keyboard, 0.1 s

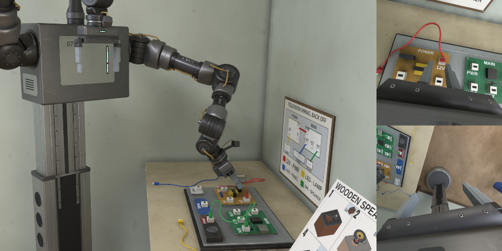R -263 96 1229, 0 100 0, -73 0 -68, 110. L 206 544 1498, 61 79 10, 9 5 -99, 30. Base. Camera 640, 0 21 98, 100 -2 0

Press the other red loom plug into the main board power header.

L> a4 r4 w9 i3 e2 j4
